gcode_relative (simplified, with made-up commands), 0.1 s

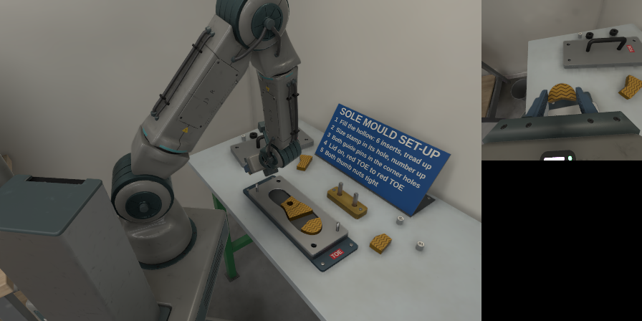R 408 -169 107, 58 43 -69, 59 -81 0, 55. Base. Camera -366 -316 711, 78 20 -59, 18 -98 -9

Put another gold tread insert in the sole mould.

G91 G1 X-11.3 Y-16.7 Z-5.6 A-0.1 B0.0 C1.4 S48.9
